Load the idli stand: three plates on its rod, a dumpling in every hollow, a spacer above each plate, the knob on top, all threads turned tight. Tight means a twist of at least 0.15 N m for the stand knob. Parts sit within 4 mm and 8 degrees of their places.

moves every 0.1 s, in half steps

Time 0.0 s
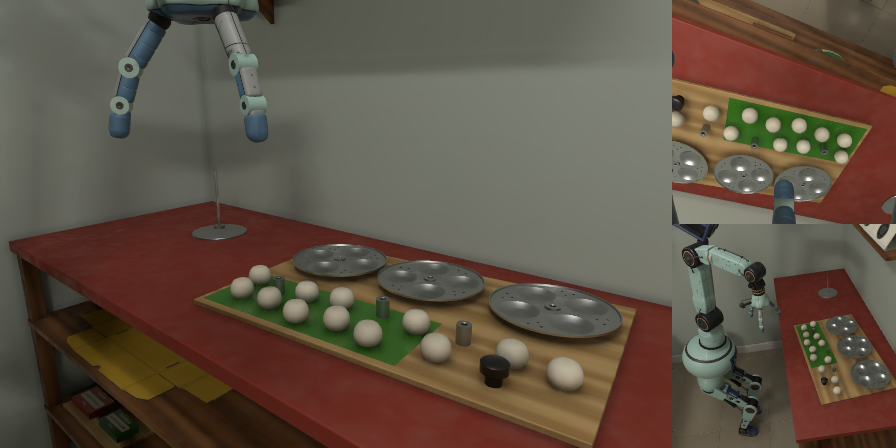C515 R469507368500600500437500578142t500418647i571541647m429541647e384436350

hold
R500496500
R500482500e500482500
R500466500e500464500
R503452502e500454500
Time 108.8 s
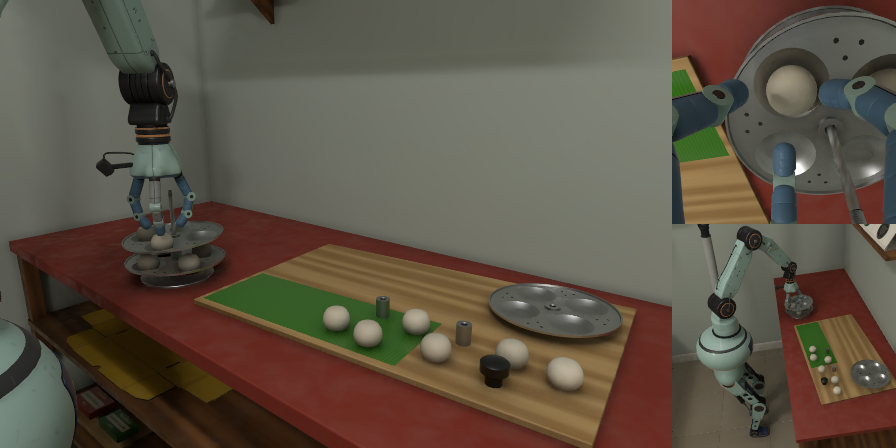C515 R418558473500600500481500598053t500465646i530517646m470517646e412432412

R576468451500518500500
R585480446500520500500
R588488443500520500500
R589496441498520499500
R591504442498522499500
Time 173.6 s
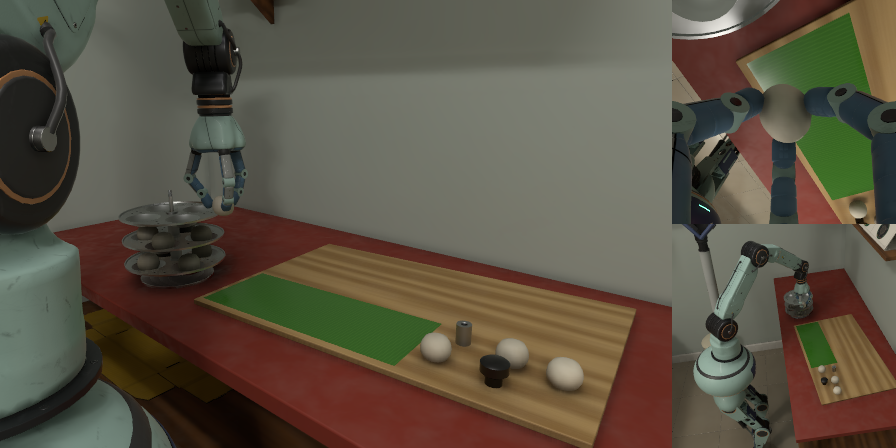C515 R444546466500600500600500498031t500477646i520512646m479512646e444439392

R406482555500472500500t500504499i495499498m506496497
R417484549500476503500i495498498
R433488538500482503500t500505498i494497497m508495496
R461492523502490501500t500504498i495498498m507496497
Rm506496498
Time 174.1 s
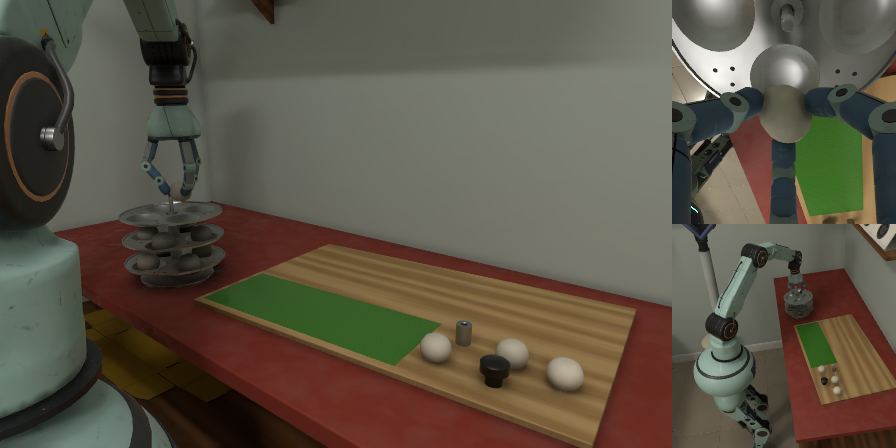C515 R424542477500600500599500517032t500476646i520512645m479512646e435445398

Rt500504499
hold
R502506501
R502530501
R503552500
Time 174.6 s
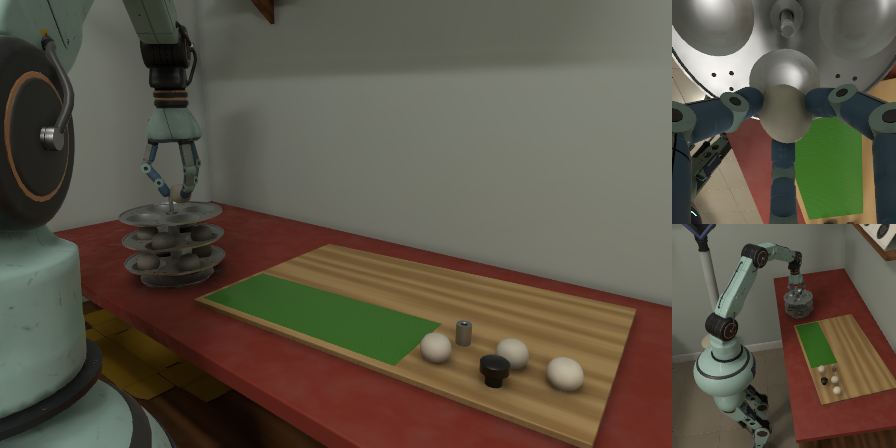C515 R424545477500600500599500517032t500476646i520512645m478512646e435446399

R503554500
R501542498t500503499i497498499m505497498
R501522498t500501500i499499500m502499500
Rt500499500i501501500m499501500
Rt500497500i503502500m497502500
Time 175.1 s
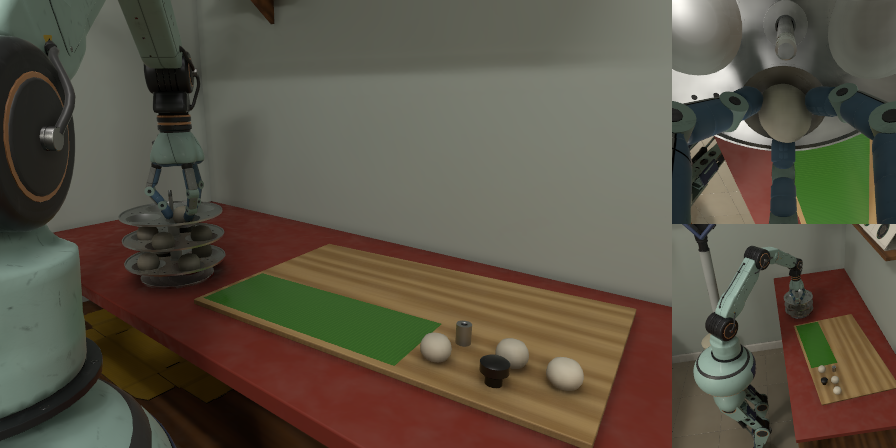C515 R425554477500600500599500517034t500475646i521513646m478512647e435449401

Rt500495500i504503500m496502500
Rt500493500i505503500m495503500
Rt500495500
Ri503501501
R500496500t500496500i504502501m497502500
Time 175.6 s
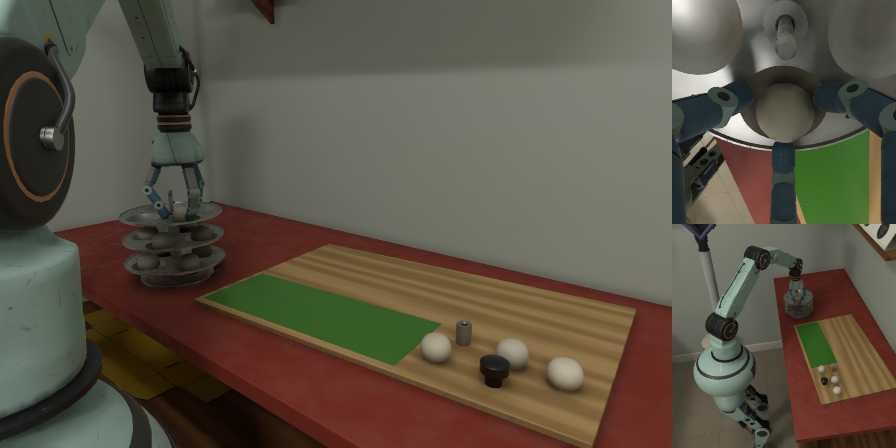C515 R425554477500600500599500517047t500468646i527516646m472515646e435449401

R500478500m497502500
R505460494
R524464470500508500500
R547480448500516500500
R563490432500522500500i501500500
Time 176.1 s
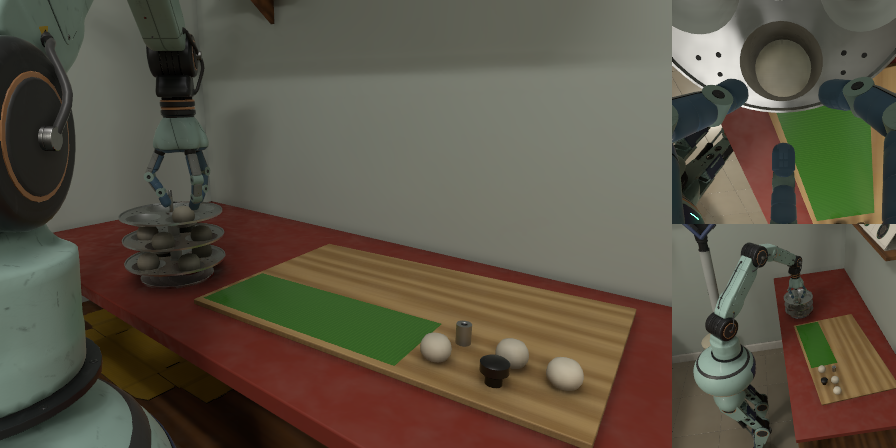C515 R430547471500600500599500511054t500465646i530517647m470517647e438442395

R572494424499526502500
R574498424497528500500
R576502425498528499500
R578504426498526499500
R579508428498526499500
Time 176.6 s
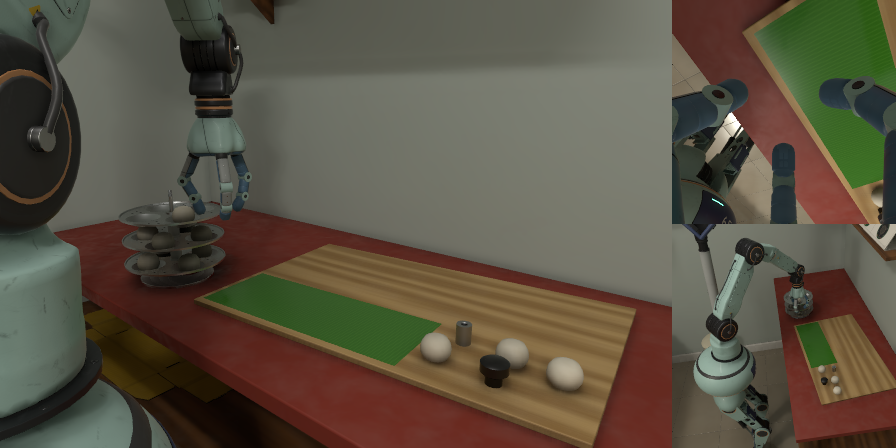C515 R451547451499600500599501486054t500465646i530517647m469517647e447431382

R579512431498526499500
R580516433498526499500
R583520436500528500500
R583524439500528500500
R585528443498526499500
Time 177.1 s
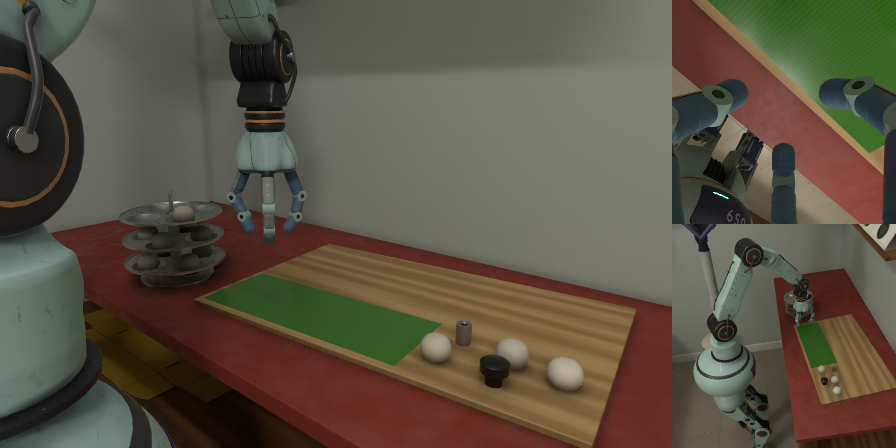C515 R474552434499600501592501461054t500465646i530517647m469517647e457428374

R585532446498526499500
R587534450498528499500
R589534451498528499500
R589534454498526499500
R590532452500526497500
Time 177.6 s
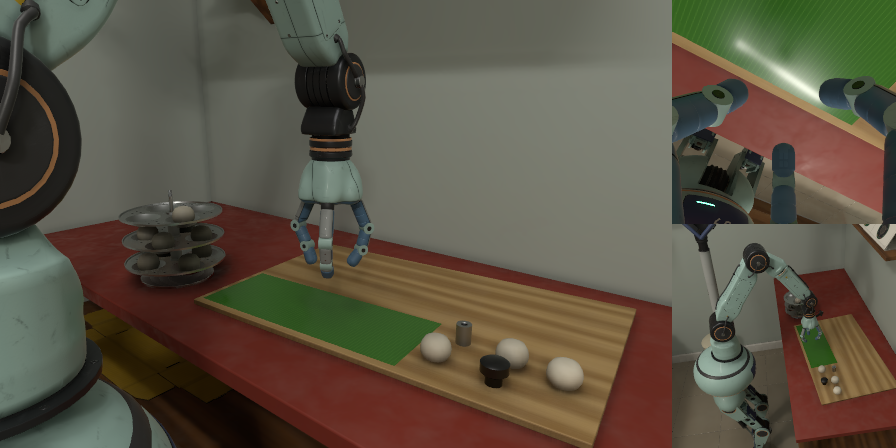C515 R498561420499600500579501439054t500465646i530517647m469517647e470431373

R590530449500528497500
R588526448500528497500
R588522445500526500500
R585516446500524500500
R577514449500522497500
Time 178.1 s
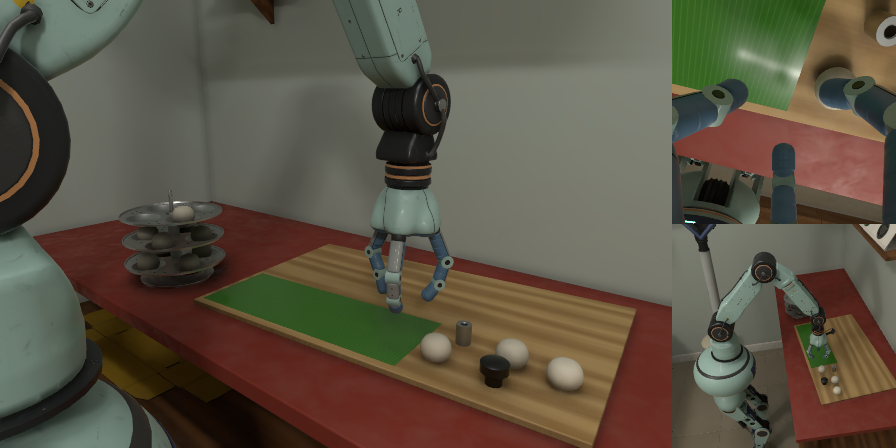C515 R523567406499600501561501421054t500465646i530517647m469517647e484437369

R558510460500516497500
R533504478498508499500
hold
R500500500
hold
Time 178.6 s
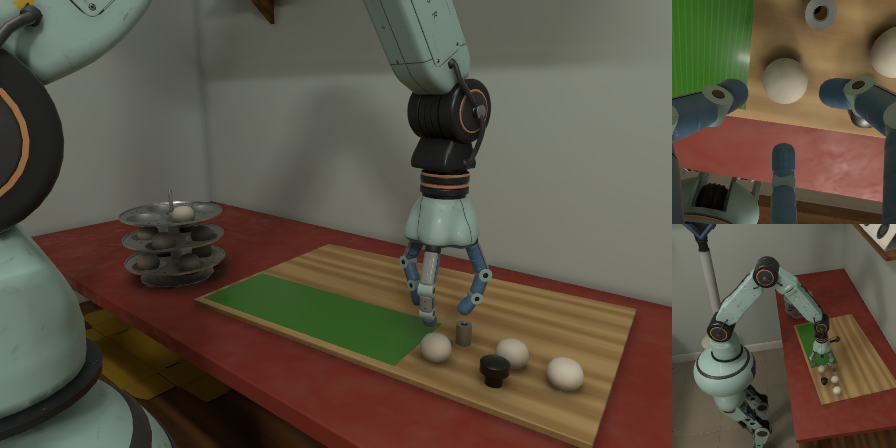C515 R531569400499600500555500416054t500465646i530517647m470517647e488438367

R500504500
R500520500
R500538500501502498500
R500546500
R500544500i499500500
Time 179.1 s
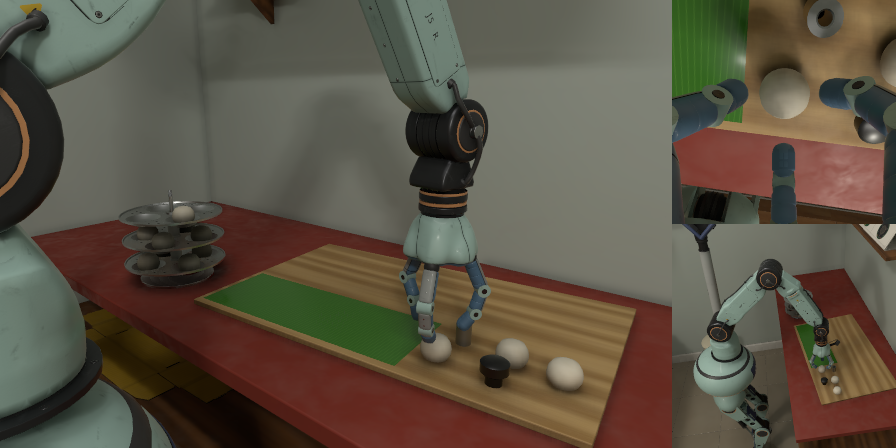C515 R531576400500600500554500416054t500465646i530517647m469517647e491442369

R500534500t500504499i495497499m505498499
R500526500t500503500i497499500m503499500
R500514500i496498499m504498499
Rt500499500i500500501m499500500
Rt500500501i501500500m500500501
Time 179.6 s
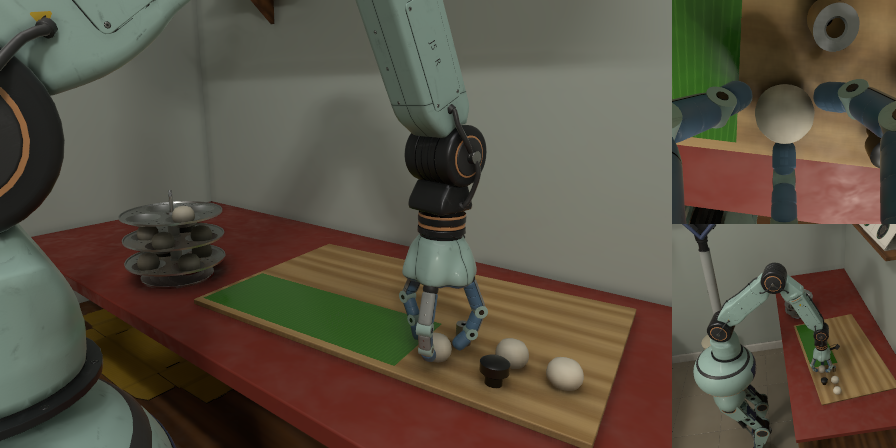C515 R531582400500600500554500416048t500467646i527516647m473516646e494446371

R500500500t500504500i496498500m503498500
Ri495497500m503498501
Rt500505500m504498500
Rt500505500i496497500m504498500
Rt500505500i495497500m505497500
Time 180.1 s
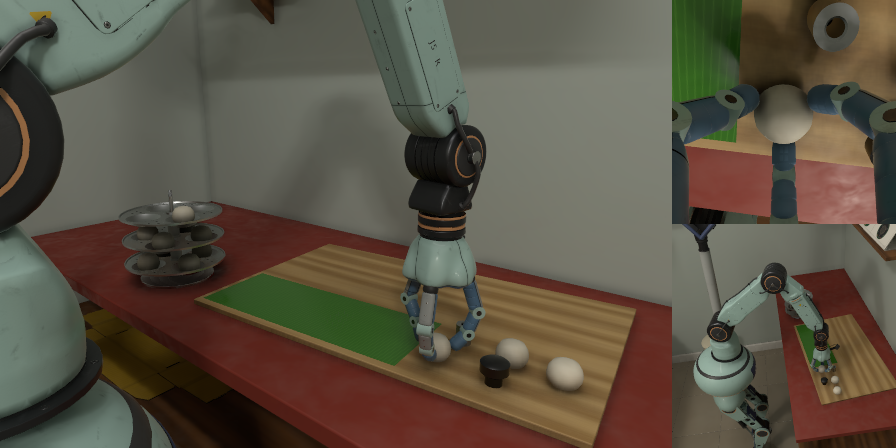C515 R531582400500600501554500416037t500473647i523513647m476514647e494446371

Rt500505500i498499500m502499500
Rt500502499i497499499m503499499
Rt500505498i493496497m507496497
Rt500507497i489493495m511493495
Rt500508497i488493495m512493495
R499496502t500508497
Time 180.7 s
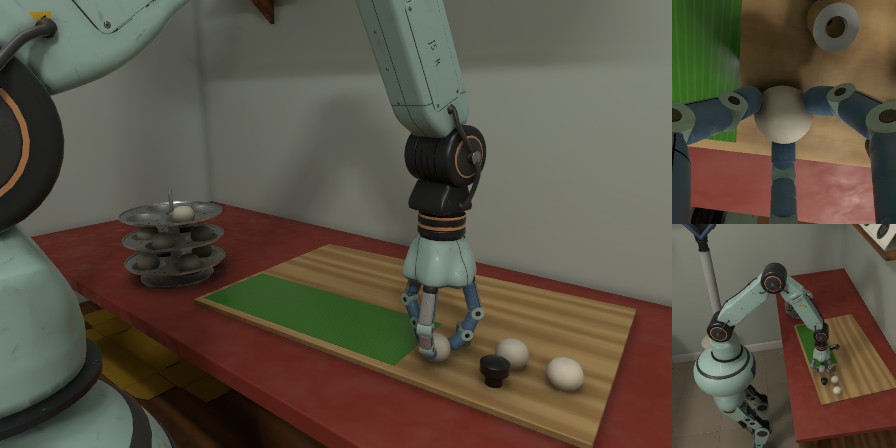C515 R531582400500600501554500416033t500475646i521512647m478512646e494446371

R488482508500498500500
R475466515500494500500i490494495m510495496
R448462530500486500500
R424462546500478500500
R413464553499474502500
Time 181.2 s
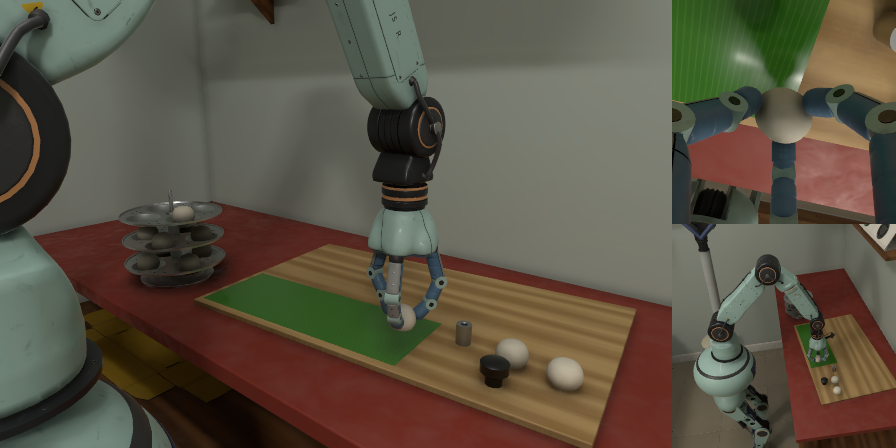C515 R518573408501600501564500424032t500475646i519511646m479512646e485439372

R412468555499472502500
R413470553500472500500
R412470552500474500500
R410468553499474502500
R410468553500474503500t500508497i492494497
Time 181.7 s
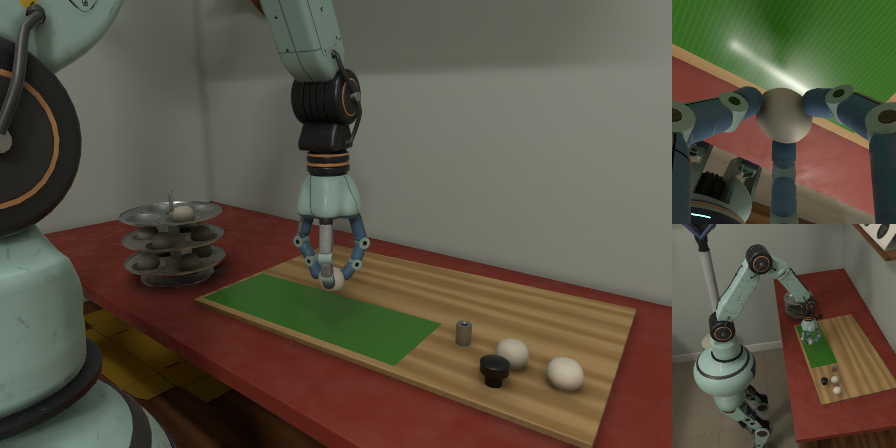C515 R493564423501600500582499443031t500475646i519511646m479512646e469433376

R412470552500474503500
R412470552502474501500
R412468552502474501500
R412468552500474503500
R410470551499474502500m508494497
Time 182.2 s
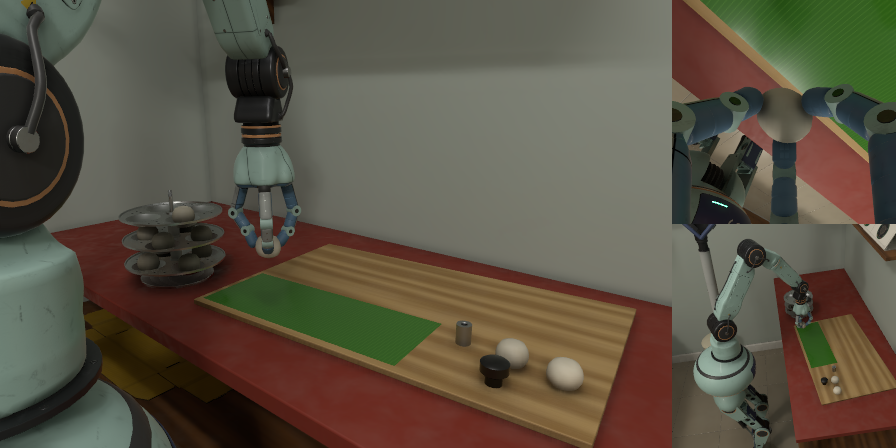C515 R468555436501600500594499465031t500476646i520510646m479512646e456430378

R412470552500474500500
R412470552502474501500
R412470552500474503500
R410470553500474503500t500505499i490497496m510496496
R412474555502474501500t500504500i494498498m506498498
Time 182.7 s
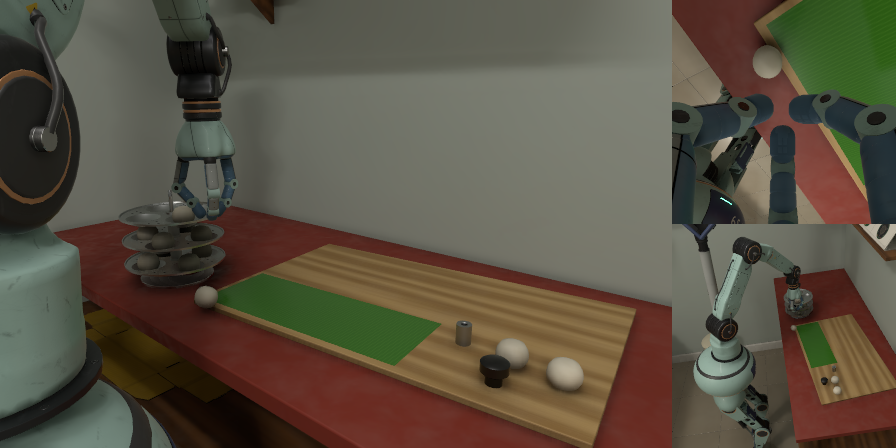C515 R443547450501600500599499489012t500484643i511506643m488506643e445430381

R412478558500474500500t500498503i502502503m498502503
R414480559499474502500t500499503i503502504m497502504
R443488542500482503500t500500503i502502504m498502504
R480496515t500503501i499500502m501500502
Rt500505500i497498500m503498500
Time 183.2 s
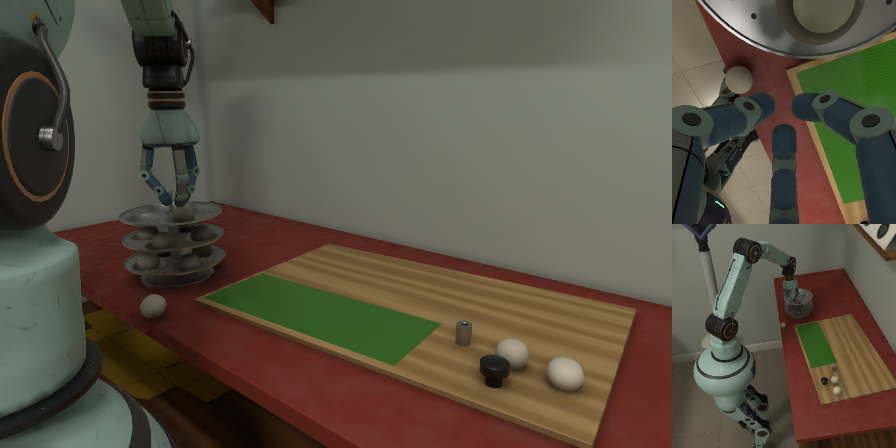C515 R428544460500600500600500505014t500485647i512507647m487508647e437434387

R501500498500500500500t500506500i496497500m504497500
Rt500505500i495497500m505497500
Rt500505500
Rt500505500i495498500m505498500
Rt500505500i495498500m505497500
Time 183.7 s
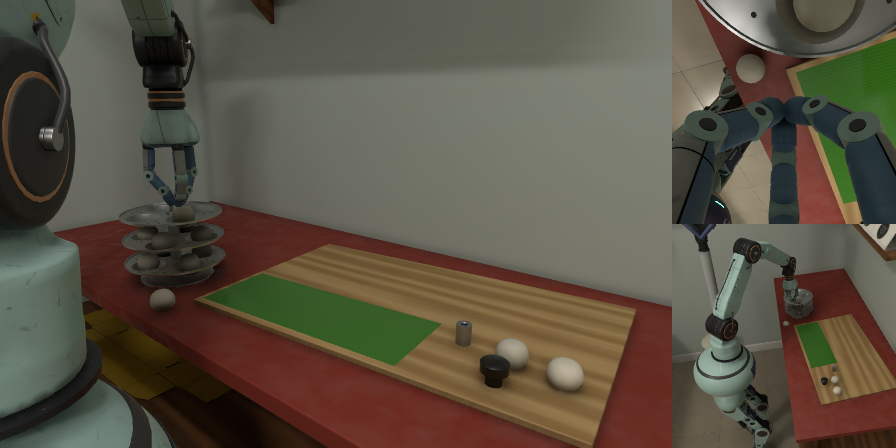C515 R428544460500600500600500505001t500492647i507504647m492505647e437434387

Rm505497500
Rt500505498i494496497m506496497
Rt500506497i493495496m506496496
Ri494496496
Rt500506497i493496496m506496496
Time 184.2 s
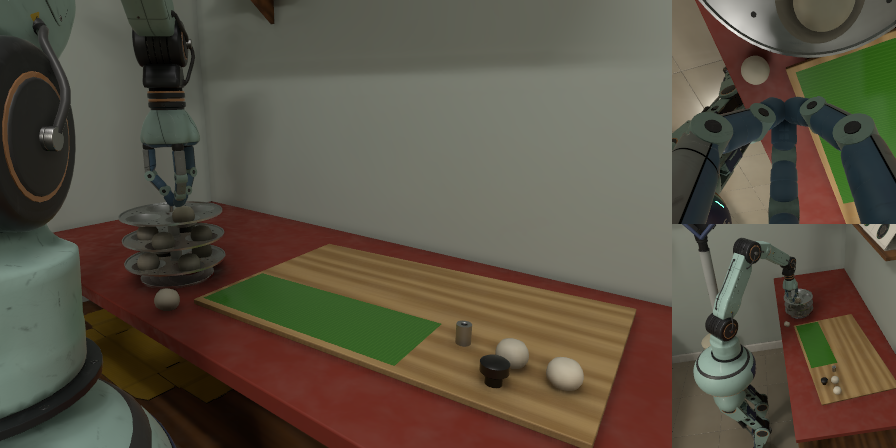C515 R428544460500600500600500505000t500493648i506504648m493504647e437434387

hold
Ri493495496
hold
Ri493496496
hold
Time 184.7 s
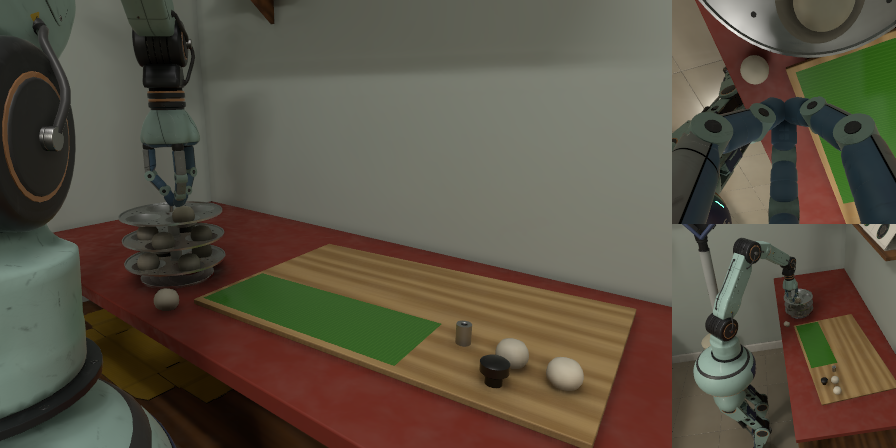C515 R428544460500600500600500505000t500493647i506504648m493504647e437434387

Rt500505497
Ri494496496
hold
R499502494500496500500t500503498i496498497m504498497
R499508482500486500500t500491500i507504500m494504500
R499514473500474500500t500481500i520512500m481511500
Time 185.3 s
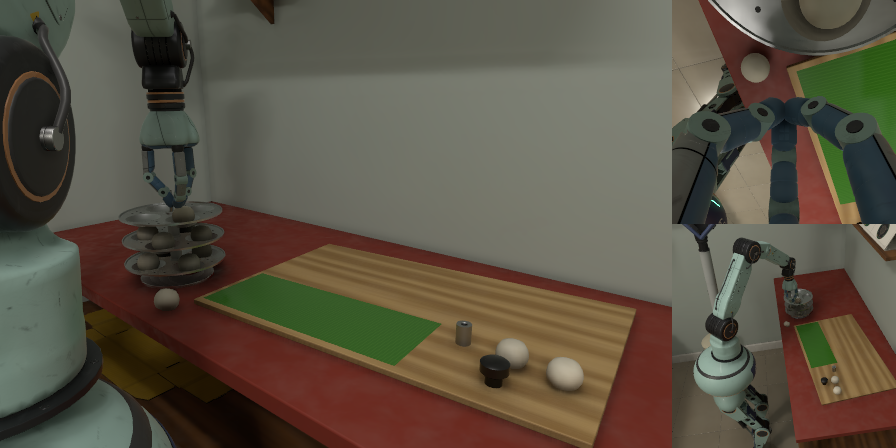C515 R428544458500600500600500509001t500492647i507504647m493504647e437433386

R500516472500466500500t500478500i524514500m477514500
R499516473500462500500t500478500m481511500
R499516473500462500500
R497518475499462502500
R496522476499460502500t500499500i501500500
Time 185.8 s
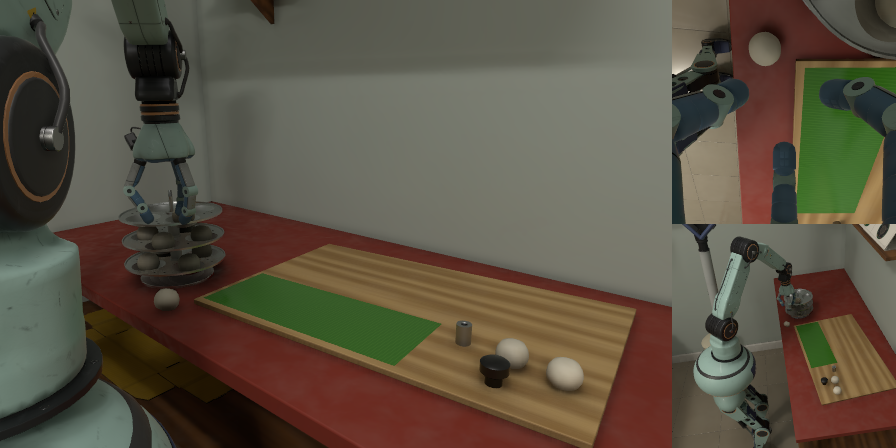C515 R428549450500600500590500543054t500465647i530518647m470517647e437431384

R498524477500462500500
R496524479500462500500
R495526483500462500500
R496528486500462500500
R496528489500462500500
